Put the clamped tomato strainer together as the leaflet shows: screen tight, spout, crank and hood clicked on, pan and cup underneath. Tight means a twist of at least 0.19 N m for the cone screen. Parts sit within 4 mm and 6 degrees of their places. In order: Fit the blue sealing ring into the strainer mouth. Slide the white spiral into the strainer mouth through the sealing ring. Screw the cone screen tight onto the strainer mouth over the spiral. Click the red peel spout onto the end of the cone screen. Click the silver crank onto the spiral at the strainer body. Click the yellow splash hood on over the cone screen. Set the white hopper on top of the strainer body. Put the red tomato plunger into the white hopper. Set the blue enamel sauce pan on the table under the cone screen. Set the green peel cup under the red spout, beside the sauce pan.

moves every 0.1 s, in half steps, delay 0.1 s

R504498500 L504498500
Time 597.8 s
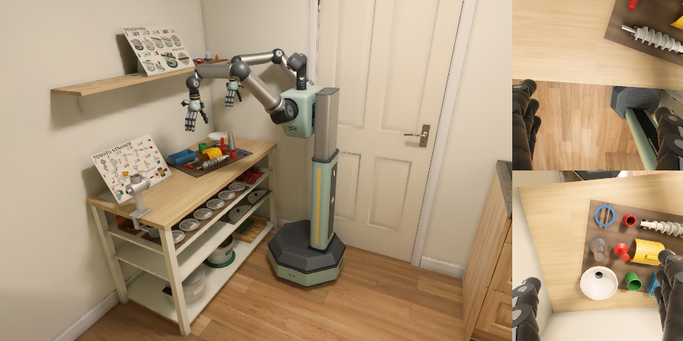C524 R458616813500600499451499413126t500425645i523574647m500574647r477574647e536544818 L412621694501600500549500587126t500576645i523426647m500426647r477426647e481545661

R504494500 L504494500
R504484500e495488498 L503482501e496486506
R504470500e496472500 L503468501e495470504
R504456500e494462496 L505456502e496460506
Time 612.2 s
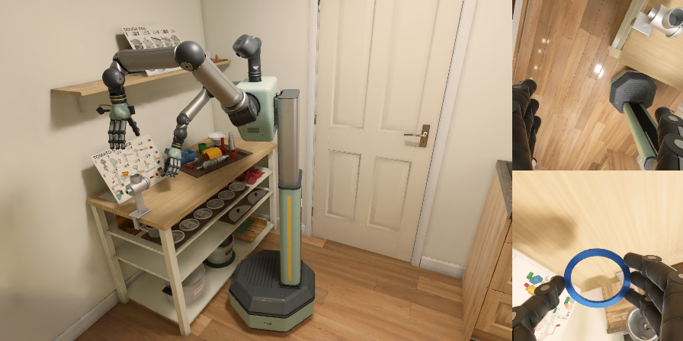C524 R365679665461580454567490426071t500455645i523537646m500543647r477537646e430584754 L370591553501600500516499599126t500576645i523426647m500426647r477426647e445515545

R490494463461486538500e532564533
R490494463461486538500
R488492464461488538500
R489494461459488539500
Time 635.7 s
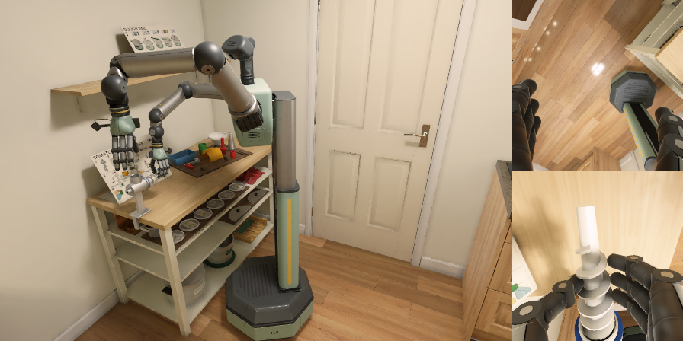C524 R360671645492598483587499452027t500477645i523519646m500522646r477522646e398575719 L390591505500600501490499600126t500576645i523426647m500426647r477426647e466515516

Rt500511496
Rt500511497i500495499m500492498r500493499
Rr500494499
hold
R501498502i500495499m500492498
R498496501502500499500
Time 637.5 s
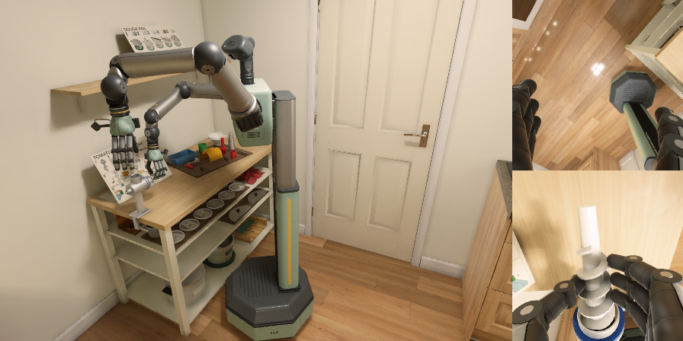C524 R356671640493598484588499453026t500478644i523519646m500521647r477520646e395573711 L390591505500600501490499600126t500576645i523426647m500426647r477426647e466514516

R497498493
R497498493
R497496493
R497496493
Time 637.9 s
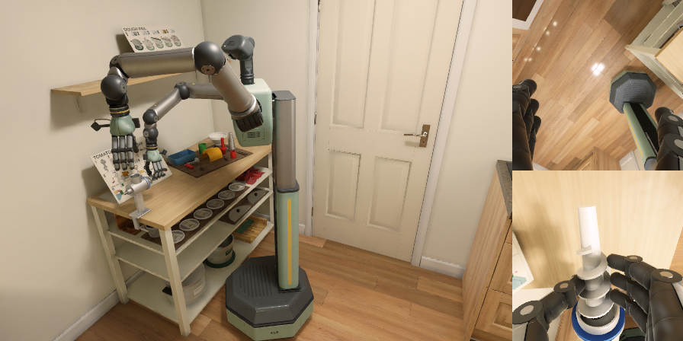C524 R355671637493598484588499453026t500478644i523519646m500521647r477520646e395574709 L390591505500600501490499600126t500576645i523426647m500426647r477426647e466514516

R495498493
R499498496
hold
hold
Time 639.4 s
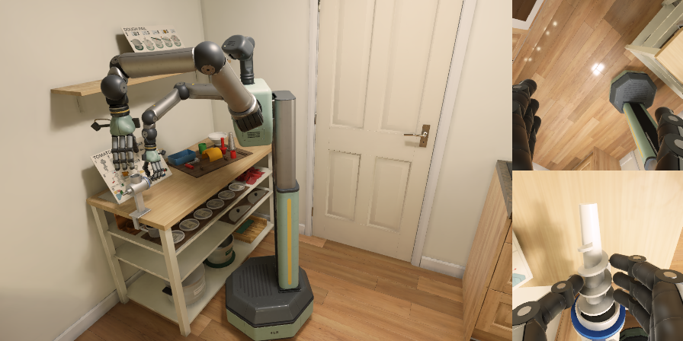C524 R354671636493598484588499453037t500472645i523525646m500528647r477527646e395574707 L390591505500600501490499600126t500576645i523426647m500426647r477426647e466514516

Rt500487500i500512500m500511500r500512500
Rt500491500i500509500r500507500
Rm500505500
hold
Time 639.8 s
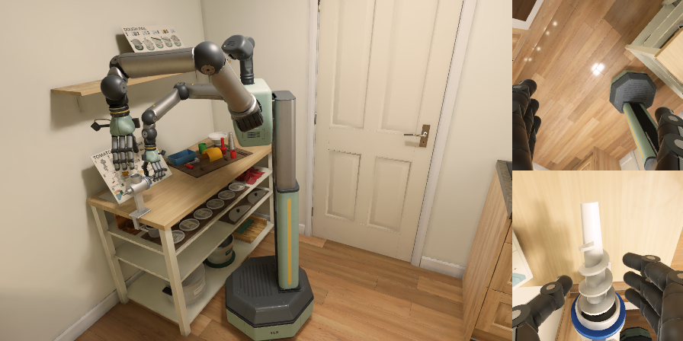C524 R354671636493598484588499452061t500460645i523538646m500539647r477539646e395574707 L390591505500600501490499600126t500576645i523426647m500426647r477426647e466514516

R503496503
R504482505
R505462507
R504440511
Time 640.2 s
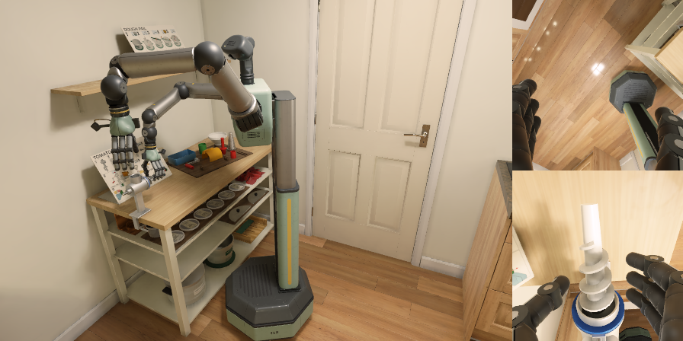C524 R354667637493598484588499452063t500459645i523539646m500540647r477540646e395572709 L390591505500600501490499600126t500576645i523426647m500426647r477426647e466514516

R507430512
R507438512
R505458509
R502480506
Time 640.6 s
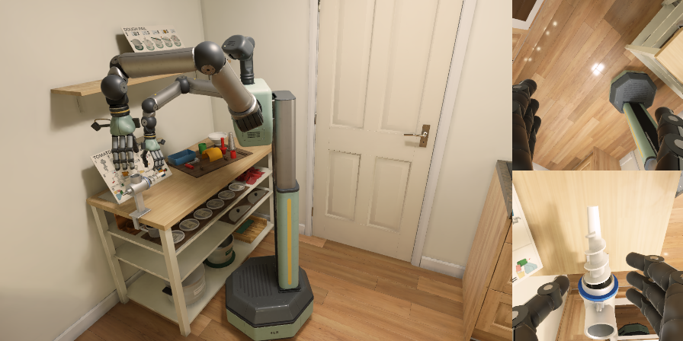C524 R355654639493598484588499453063t500459645i523539646m500540647r477540646e396565712 L390591505500600501490499600126t500576645i523426647m500426647r477426647e466514516

hold
R501498502
hold
hold
B495496493
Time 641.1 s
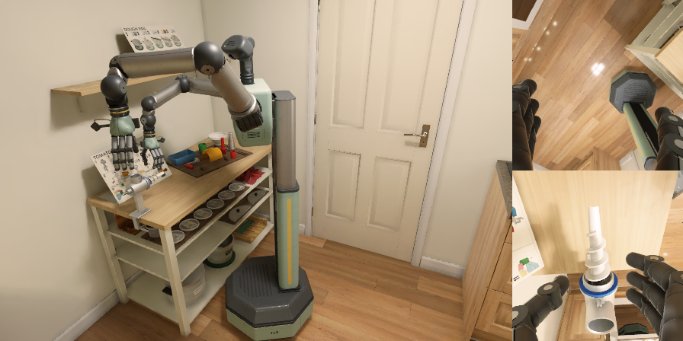C524 R355653639493599484588499453063t500459645i523539646m500540647r477540646e397565712 L390591505500600501490499600126t500576645i523426647m500426647r477426647e466514516

B487488479
B478480465
B470472453
B462466442
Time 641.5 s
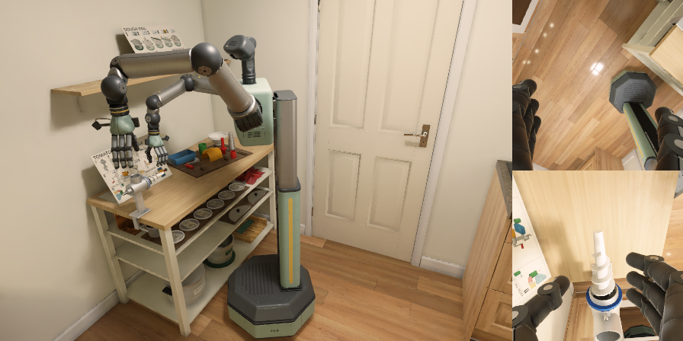C524 R362654656492599486584499446063t500459645i523539646m500540647r477540646e414565732 L386592520501600501498499600126t500576645i523426647m500426647r477426647e463514529

B457463435
B454461430
R503498492 B454461429
B455462431
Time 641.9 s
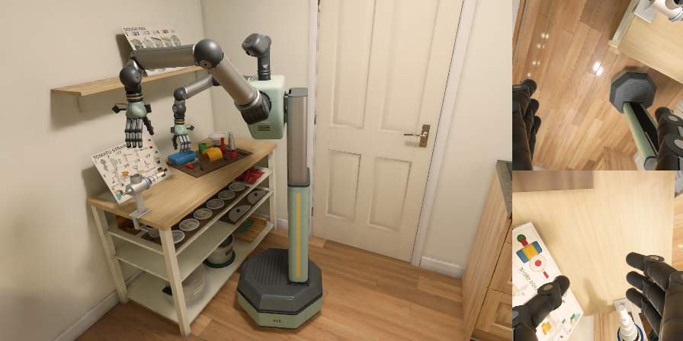C524 R389653704489598487571499430063t500459645i523539646m500540647r477540646e455565766 L385591565501600500519500598126t500576645i523426647m500426647r477426647e461514558

B459465436
B463469443
B471475455
B480481468
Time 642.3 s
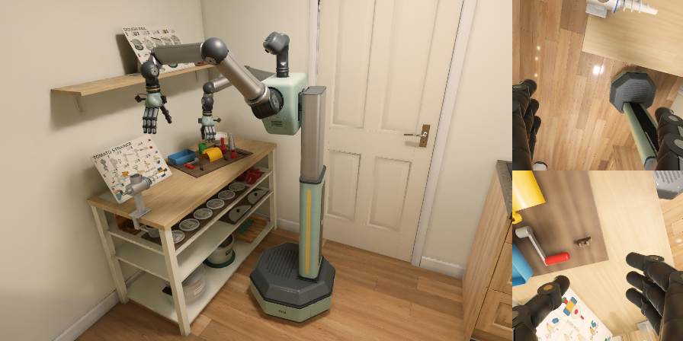C524 R421653739486598489557499418063t500459645i523539646m500540647r477540646e494565787 L392591604500600500536500593126t500576645i523426647m500426647r477426647e464514581

B489489482
hold
hold
hold
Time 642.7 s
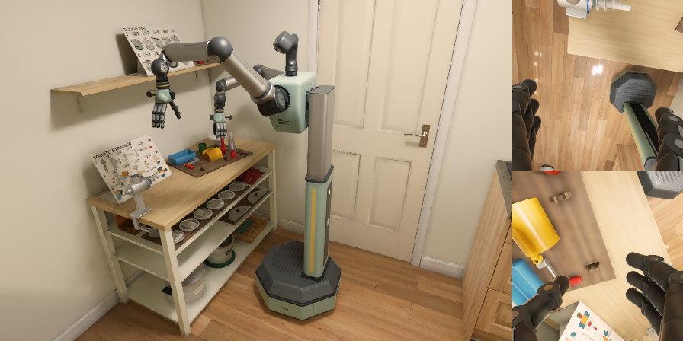C524 R430653747486598490553499415063t500459645i523539646m500540647r477540646e501565789 L394591613501600500541500591126t500576645i523426647m500426647r477426647e465515586

hold
hold
hold
hold
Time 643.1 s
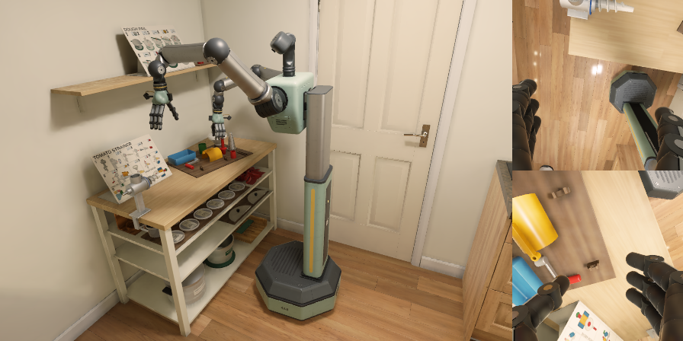C524 R429653746486598490553499415063t500459645i523539646m500540647r477540646e501565790 L394591613501600500541499591126t500576645i523426647m500426647r477426647e465514585

hold
hold
hold
R508500521502488499500
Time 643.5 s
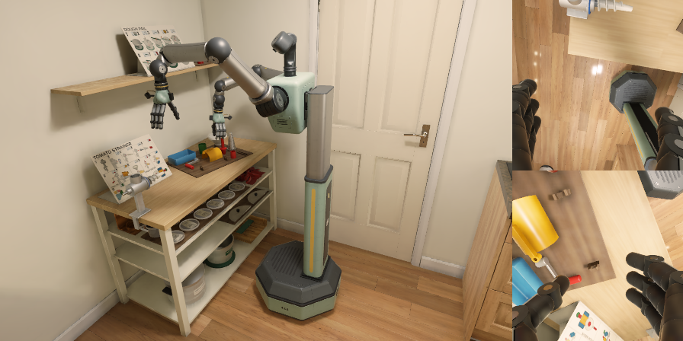C524 R429653746486599490553499415063t500459645i523539646m500540647r477540646e501565790 L394592613501600500541499591126t500576645i523426647m500426647r477426647e465514585

R515502544502474499500
R518506570504462500500
R521512588506450500500
R523514598506442498500
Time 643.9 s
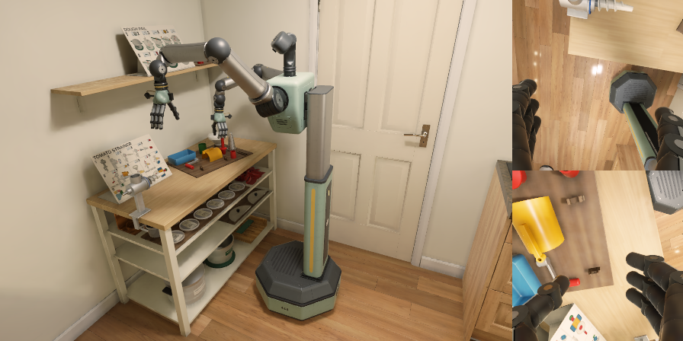C524 R432655758488599490571501430063t500459645i523539646m500540647r477540646e506564794 L394591613501600500541499591126t500576645i523426647m500426647r477426647e465514585

R522512601506440498500
R522510601508440499500
R523512600508440499500e508486503
R523512598508440499500
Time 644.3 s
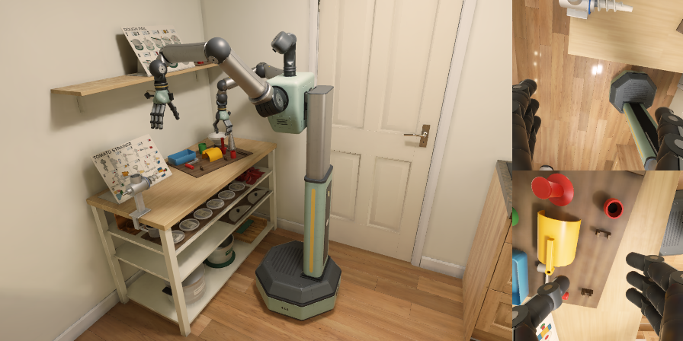C524 R436658780494599491595503468063t500459645i523539646m500540647r477540646e510561797 L394591613501600500541499591126t500576645i523426647m500426647r477426647e465514585

R523510600508440499500
R523510600508440499500e501508502
R523510598508440499500e499518503
R525514598507440497500e494524500
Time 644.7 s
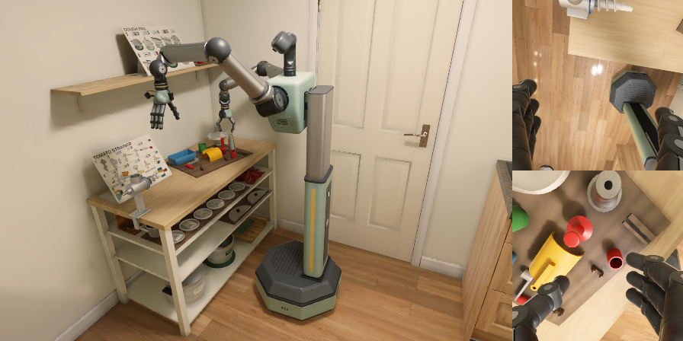C524 R441661802498600495599503514063t500459645i523539646m500540647r477540646e512562798 L394591613501600500541499591126t500576645i523426647m500426647r477426647e465515585

R521510588507446497500e494526500
R518508568506458500500e490522497
R512504543504472500500
R507500519502486499500
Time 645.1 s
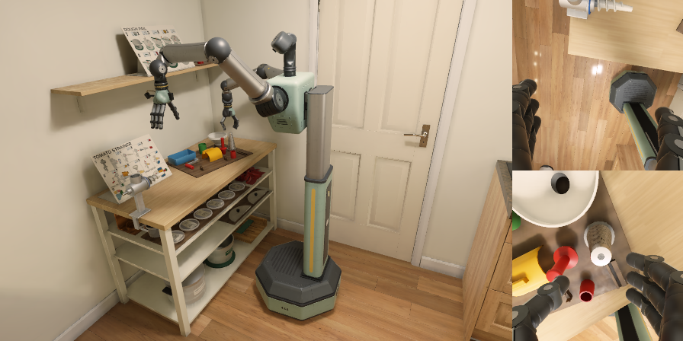C524 R444664820500600499588501548063t500459645i523539646m500540647r477540646e512565799 L394591613501600500541500591126t500576645i523426647m500426647r477426647e465514585

R504498505
hold
hold
hold
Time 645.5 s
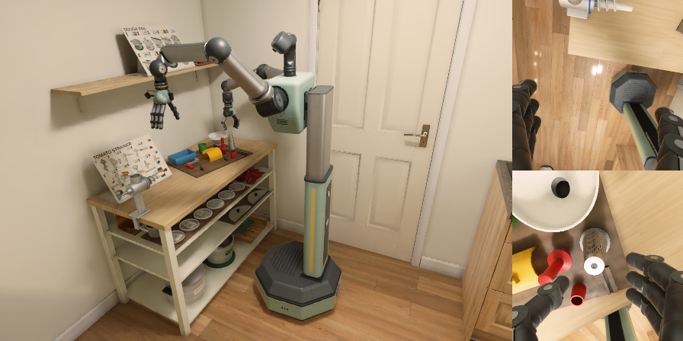C524 R445664821500600500586500551063t500459645i523539646m500540647r477540646e511565798 L394591613501600500541499591126t500576645i523426647m500426647r477426647e465514585

hold
R499514498501500502500
R497530497e487532494
R497548497e483544494
R499562498e481550490
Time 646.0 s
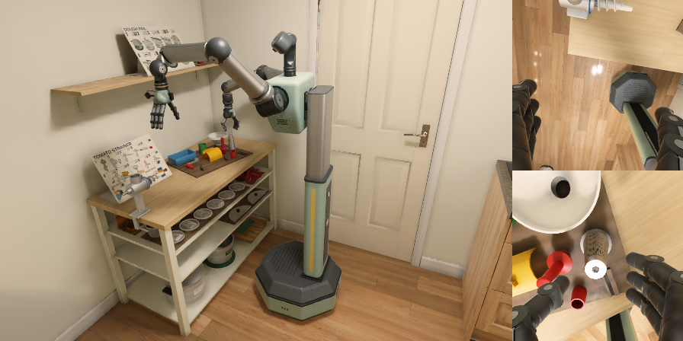C524 R444668821500600500586500551063t500459645i523539646m500540647r477540646e510571798 L394591613501600500541500591126t500576645i523426647m500426647r477426647e465514585

R502568499503498501500
R504566499
R502548499
R504532499
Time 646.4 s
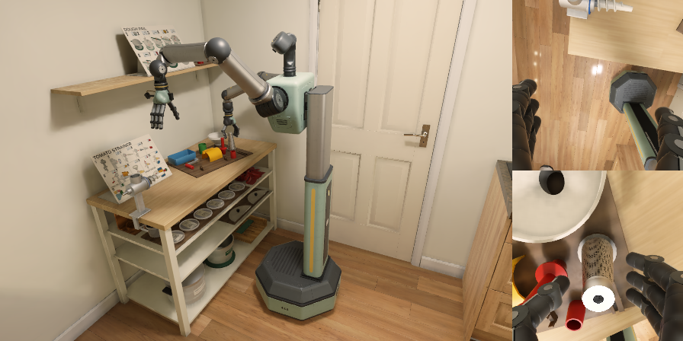C524 R443683821500600501586500552063t500459645i523539646m500540647r477540646e507579796 L394591613501600500541500591126t500576645i523426647m500426647r477426647e465514585

R504514499
hold
hold
hold
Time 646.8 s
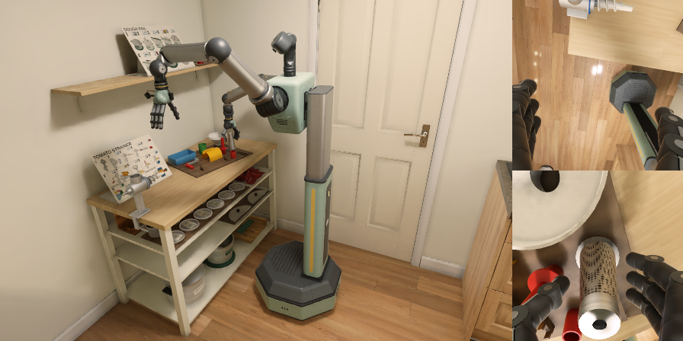C524 R443686821500600501586500552063t500459645i523539646m500540647r477540646e507581796 L394591613501600500541500591126t500576645i523426647m500426647r477426647e465514585

R504496500497500499500t500504500i500497500m500496500r500497500
R505496502t500505500i500495500m500495500r500495500
Rt500505500m500495500
Rt500505500i500495500m500495500r500495500
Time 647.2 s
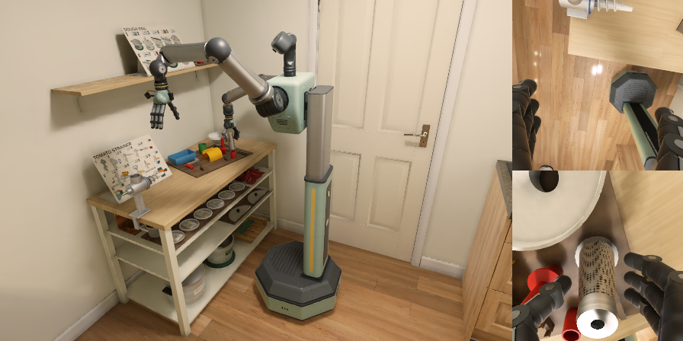C524 R444686821500600500586500552056t500463645i523536646m500536647r477536646e507581796 L394591613501600500541500591126t500576645i523426647m500426647r477426647e465514585

Rt500505500i500495500m500495500r500495500
Rt500505500i500495500m500495500r500495500
Rt500505500i500495500m500495500r500495500
Rt500505500i500495500m500495500r500495500
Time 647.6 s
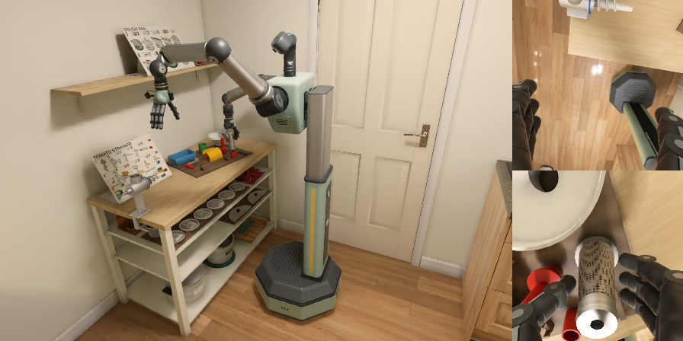C524 R444686821500600500586500552045t500468645i523530646m500531647r477531646e507581796 L394591613501600500541500591126t500576645i523426647m500426647r477426647e465514585

Rt500505500i500495500m500495500r500495500
Rt500505500i500495500m500495500r500495500
Rt500499500i500496500m500495500r500495500
Rt500499500i500496500m500500499r500495500
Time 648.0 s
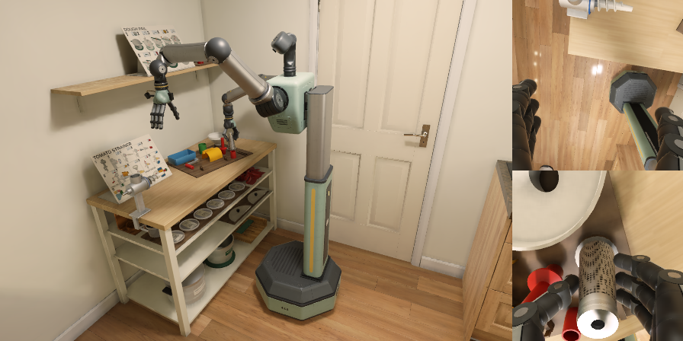C524 R444686821500600500586500552038t500471645i523525646m500527647r477525646e507581796 L394591613501600500541500591126t500576645i523426647m500426647r477426647e465514585

Ri500496500r500495500
Ri500496500r500495500
Ri500496500r500495500
Ri500496500m500501501r500495500
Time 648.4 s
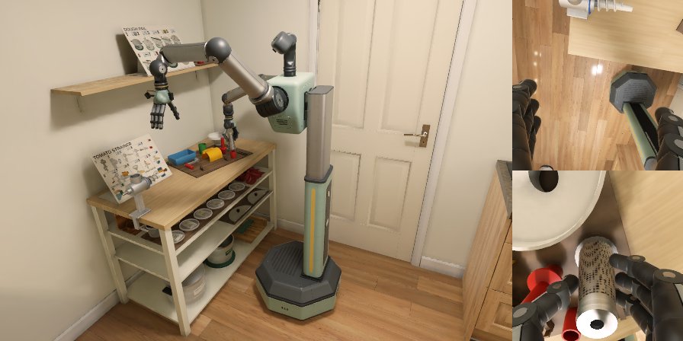C524 R444686821500600500586500552040t500469645i523520646m500527646r477519646e507581796 L394591613501600500541500591126t500576645i523426647m500426647r477426647e465514585

Ri500496500r500495500
Ri500496500r500495500
Ri500496500r500495500
Ri500496500r500501500
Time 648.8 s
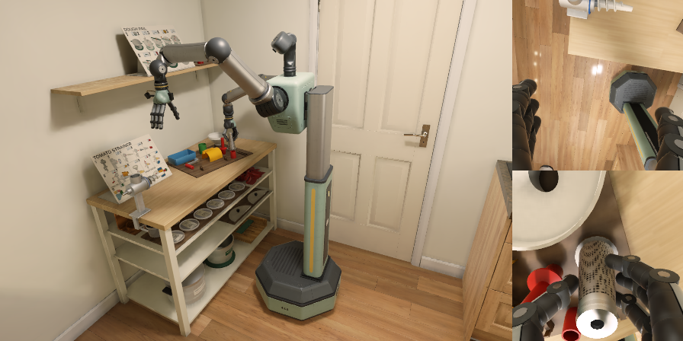C524 R444686821500600500586500552041t500469645i523516646m500528647r477515647e507581796 L394591613501600500541500591126t500576645i523426647m500426647r477426647e465514585

Ri500496500
R502498499i500495500
Rt500505499i500499499m500497499r500496499
Rt500515496i500494497m500492498r500491497
Rt500516495i500494497m500492498r500491497
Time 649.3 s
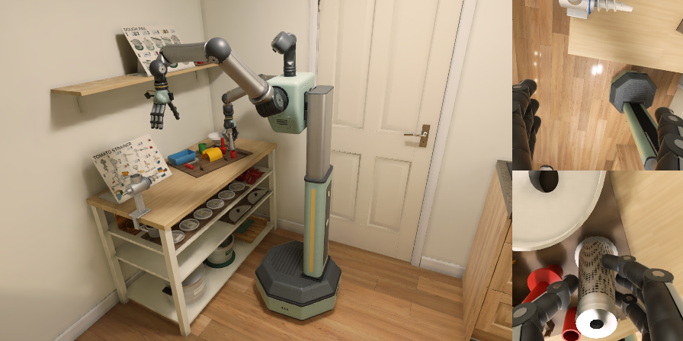C524 R444686821500600500586500552039t500470645i523513646m500527646r477515647e507581796 L394591613501600500541500591126t500576645i523426647m500426647r477426647e465514585

Rt500517495i500492497m500492498r500492497
R504496499t500517495i500491497m500491498r500492497
R504482499t500518495m500490498r500491497
R506462498500502500500i500490497
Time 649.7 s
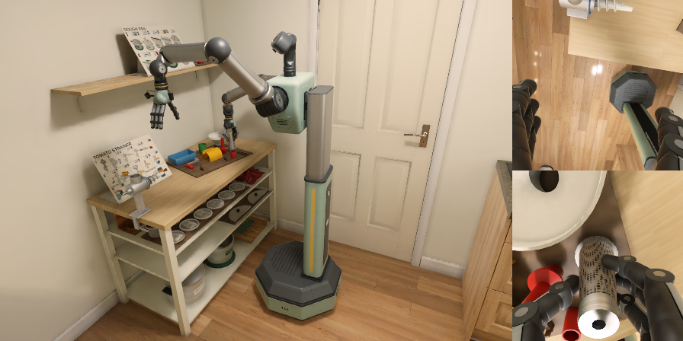C524 R444686821500600500586500552036t500473644i523513646m500526646r477514646e507580796 L394591613501600500541500591126t500576645i523426647m500426647r477426647e465514585

R512438491r500490497
R521422481t500518494i500489496m500488497
R538418464t500521493i500488495m500487497r500488496
R555424449t500524491i500487494m500486496r500487495
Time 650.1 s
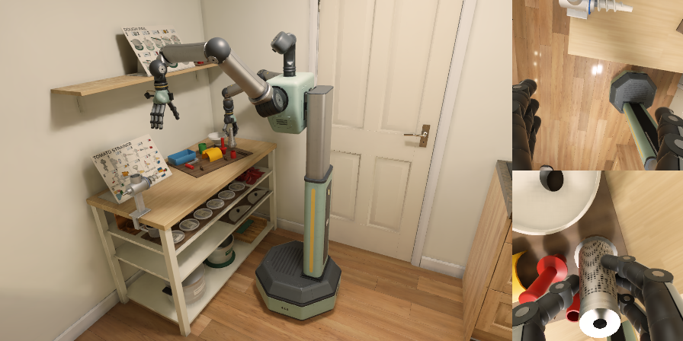C524 R446672818500600500586500551035t500473645i523512646m500526647r477513647e516569802 L394591613501600500541500591126t500576645i523426647m500426647r477426647e465514585

R565430441t500525490m500485495
R566438438
R561444442
R551452448e543472511
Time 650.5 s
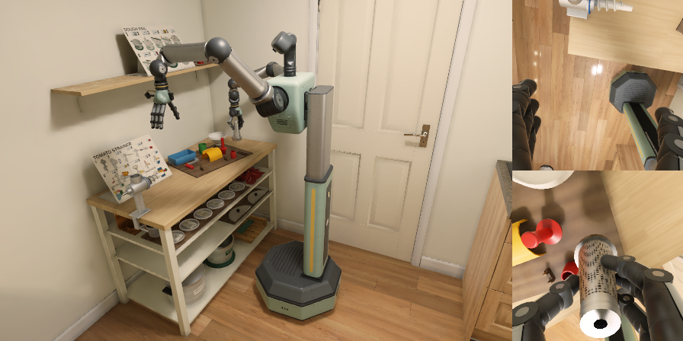C524 R460657806499600501586500551035t500473644i523512646m500526646r477513647e532562809 L394591613501600500541500591126t500576645i523426647m500426647r477426647e465514585

R537466462e525472503
R525478475e510476498
R513488489e503482497
hold
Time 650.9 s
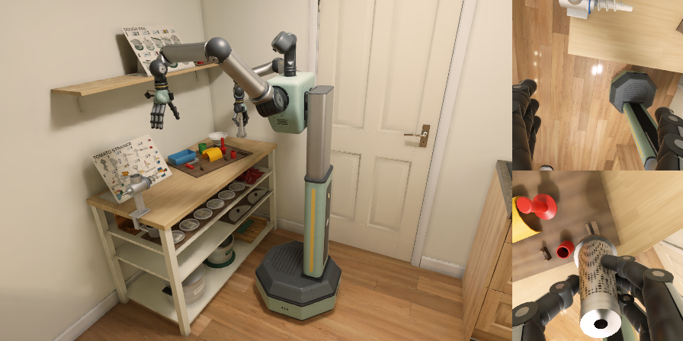C524 R467651799500600500586500551035t500473644i523512646m500526646r477513647e536556809 L394591613501600500541500591126t500576645i523426647m500426647r477426647e465514585

R504498499
hold
hold
B503501507
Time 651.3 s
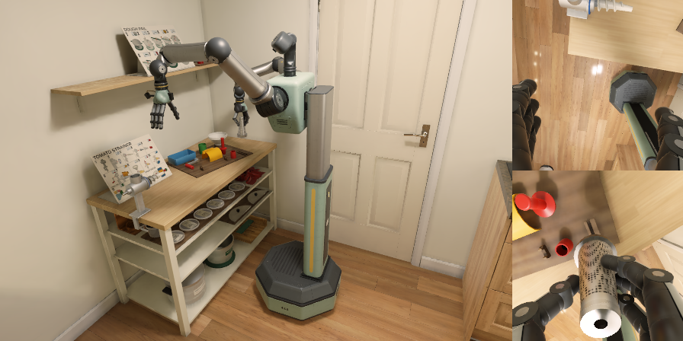C524 R467650799500600500586500551035t500473644i523512646m500526646r477513647e536556809 L394591613501600500541500591126t500576645i523426647m500426647r477426647e465514585

B509503521
B515505536
B520507547
B525509557
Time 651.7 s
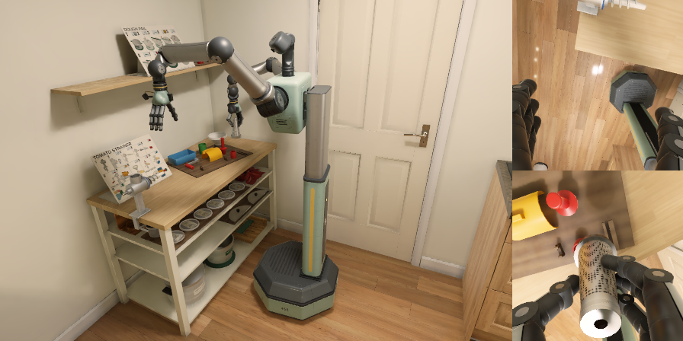C524 R449651790500600500580500560035t500473644i523512646m500526646r477513647e516556807 L394591598501600500531500595126t500576645i523426647m500426647r477426647e467515578

B528511566
B529511570
B530512572
B530511570
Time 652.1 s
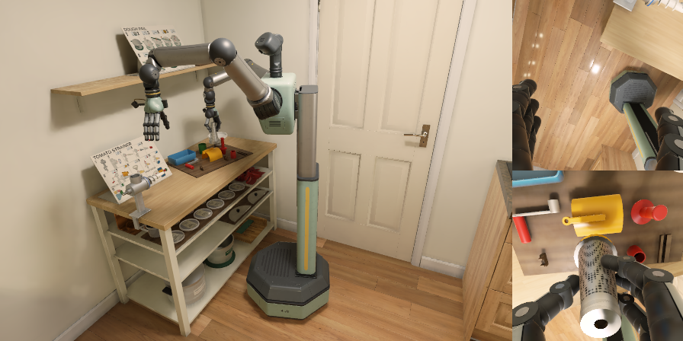C524 R411651765500600500566500575035t500473644i523512646m500526646r477513647e474556796 L398591566501600500511500599126t500576645i523426647m500426647r477426647e475514561

B527510565
B524509558
B519508546
B514505533
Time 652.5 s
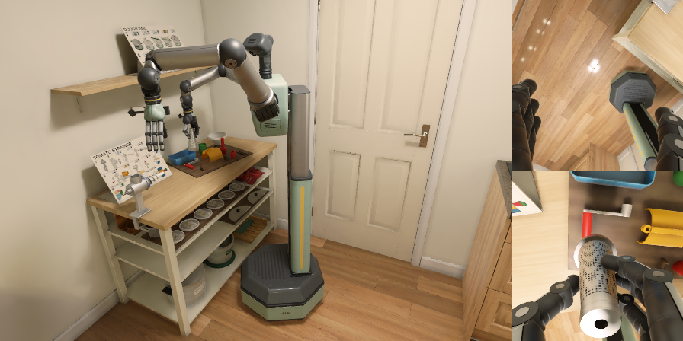C524 R385651738501600500552499586035t500473644i523512646m500526646r477513647e441556780 L407592540501600501493499600126t500576645i523426647m500426647r477426647e483514549

B508503520
Rt500524491r500486494
R505498507498500501500
hold
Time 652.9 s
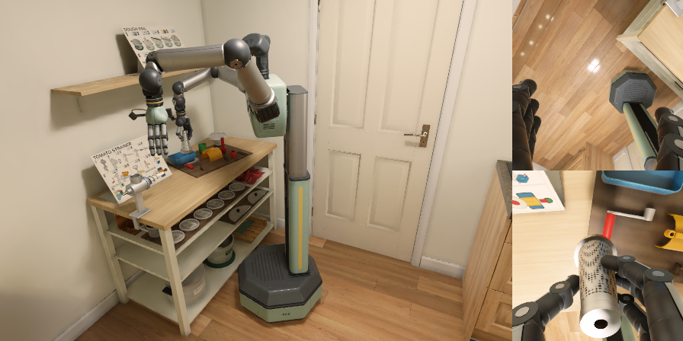C524 R381650733500600500549500587035t500473644i523512646m500526646r477513647e436556777 L410591535500600501490499599126t500576645i523426647m500426647r477426647e486514547

hold
hold
R499500496
hold
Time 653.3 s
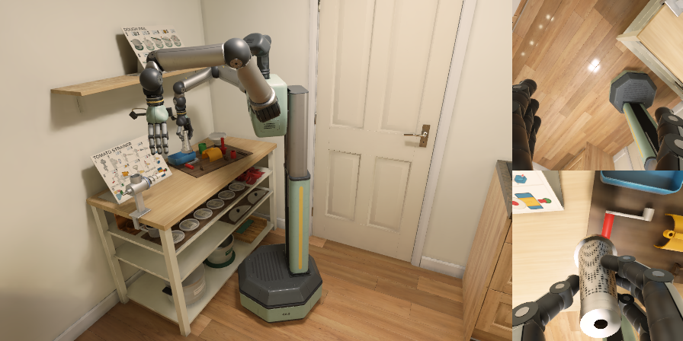C524 R380651733500600500549500587035t500473644i523512646m500526646r477513647e435556777 L409591535501600501490500599126t500576645i523426647m500426647r477426647e485514547

hold
hold
hold
R503504490492498507500
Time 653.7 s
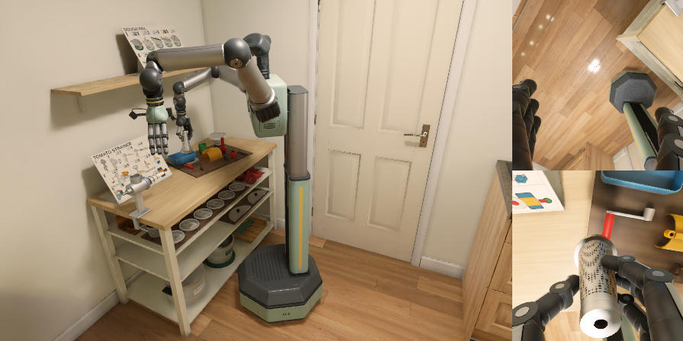C524 R381651733500600500549500587035t500473644i523512646m500526646r477513647e435556777 L410591536500600500490500599126t500576645i523426647m500426647r477426647e485514547

R502512478483494517500
R506518466473490525500
R507522457467486532500
R507524450463486538500
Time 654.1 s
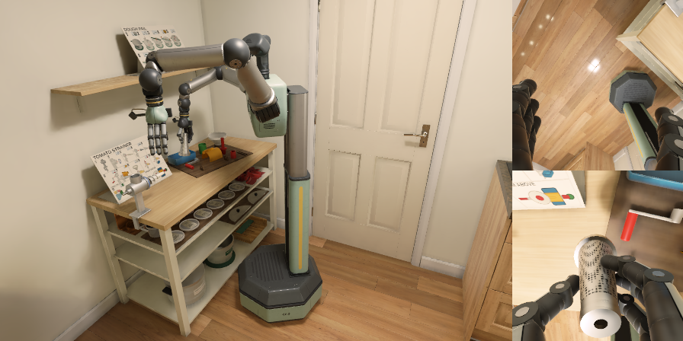C524 R380655725483597481540524588035t500473644i523512646m500526646r477513647e445563787 L410591535501600501490499599126t500576645i523426647m500426647r477426647e485514547

R506526448461486538500
R506526448460486537500
R503528447460486537500
R503528447461486538500
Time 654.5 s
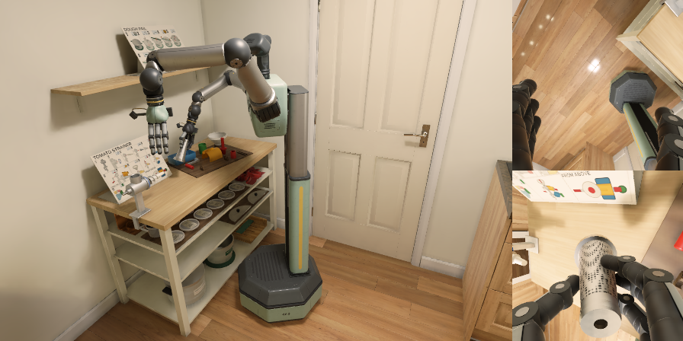C524 R380660713462580453520557580035t500473644i523512646m500526646r477513647e458575797 L410591536500600501490500599126t500576645i523426647m500426647r477426647e485514547

R505528447461486538500
R504528449459486539500
R502528450459488539500
R504530449461486538500
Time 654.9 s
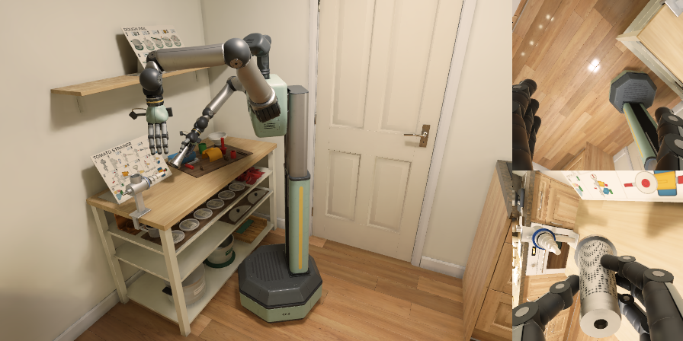C524 R380666701449550429493579561035t500473644i523512646m500526646r477513647e459585797 L410591536500600500490500599126t500576645i523426647m500426647r477426647e485514547

R501530448462486540500
R501528448461488538500
R504528449464488535500
R506520459473490530500
